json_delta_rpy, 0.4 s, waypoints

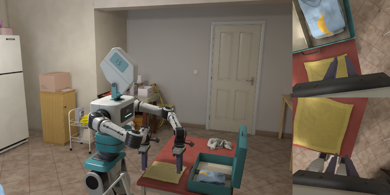R 288 -47 81, 0 0 -100, 11 -99 0, 30. L 520 -14 86, 3 0 -100, -7 -100 0, 30. Base. Camera 880 -1538 895, -36 91 -21, 93 36 0

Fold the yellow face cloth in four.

{"right": {"position": {"x": -8.8, "y": 25.9, "z": -38.6}, "rotation": {"roll": 0.4, "pitch": -0.4, "yaw": -5.4}}, "left": {"position": {"x": -16.2, "y": -12.8, "z": -44.3}, "rotation": {"roll": 0.3, "pitch": 1.8, "yaw": 5.4}}}
